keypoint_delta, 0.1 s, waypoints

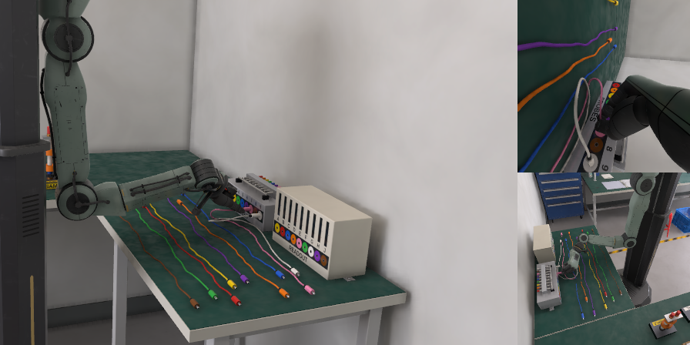R -18 612 1860, 72 59 36, -46 1 89, 0, tips 20 45 149, 23 63 151, 8 53 78, -13 49 71. Base. Camera 663, 2 26 97, 100 -8 0

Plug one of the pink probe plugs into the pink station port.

R510500504503500496499500504t503531487i506469485m500500498r500500498 B500500500
